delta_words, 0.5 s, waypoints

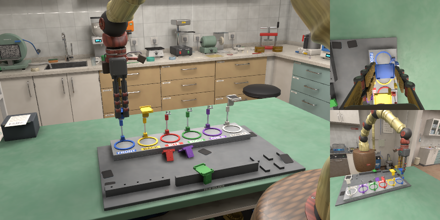R -160 313 903, -1 100 4, -27 -4 96, 47. Base. Camera 483, -1 34 94, 100 3 0

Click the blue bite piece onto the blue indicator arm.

R right 2 up 6 near 1 tipaway 0 close 9 B500500500
